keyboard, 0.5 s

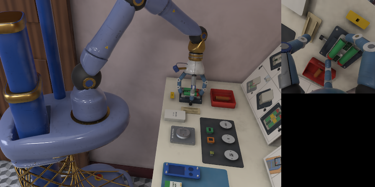R 232 637 990, -3 97 -24, 15 24 96, 87, tips 0 -52 147, 46 26 146, -43 25 146. Base. Camera 681, 1 54 84, 100 -2 0

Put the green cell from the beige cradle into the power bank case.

> a6 r16 w1 x8 thumb 0 10 0 middle 0 0 1
